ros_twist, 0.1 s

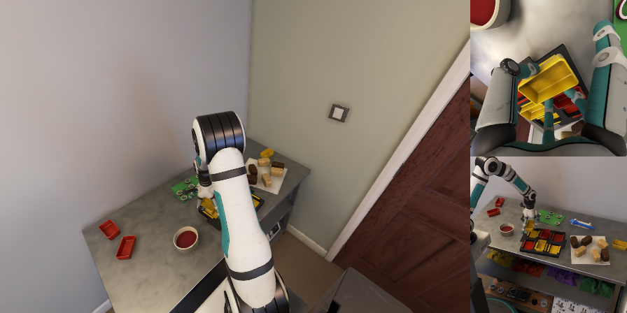R 514 -206 95, 0 1 -100, 17 -99 0, 58, tips 0 -37 147, 98 -32 140, 21 30 146, -21 30 147, -98 -32 141. Base. Camera 3 123 866, 55 -56 -62, -71 -70 0

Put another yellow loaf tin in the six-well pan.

twist: {linear: {x: -0.005, y: -0.061, z: -0.093}, angular: {x: 0.03, y: -0.01, z: -0.05}}
gripper: {position: 0.043}
thumb: {thumb_x: 0.000, thumb_y: 0.000, thumb_z: 0.000}
index: {index_x: 0.000, index_y: 0.000, index_z: 0.000}
middle: {middle_x: 0.000, middle_y: 0.000, middle_z: 0.000}
ring: {ring_x: 0.000, ring_y: 0.000, ring_z: 0.000}
little: {little_x: 0.000, little_y: 0.000, little_z: 0.000}
cmd_vel: {linear: {x: 0.000, y: 0.000}, angular: {z: 0.00}}
